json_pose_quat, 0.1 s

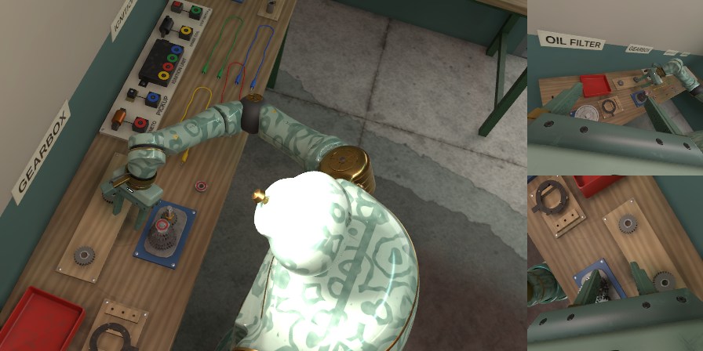R 480 -59 115, 7 35 -93, 98 -19 0, 53. L 295 354 372, 73 -49 -48, -43 -87 24, 110. Base. Camera 94 458 1378, 10 -52 -85, -91 -40 14
{"right": {"position": [0.480, -0.059, 0.115], "rotation": [0.117, -0.757, -0.627, -0.142], "gripper": 0.053}, "left": {"position": [0.295, 0.354, 0.372], "rotation": [0.215, 0.848, -0.139, 0.465], "gripper": 0.110}, "base": [0.000, 0.000, 0.000]}

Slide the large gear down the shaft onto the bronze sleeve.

{"right": {"position": [0.509, -0.019, 0.095], "rotation": [0.106, -0.793, -0.580, -0.152], "gripper": 0.064}, "left": {"position": [0.295, 0.353, 0.372], "rotation": [0.215, 0.847, -0.139, 0.465]}}
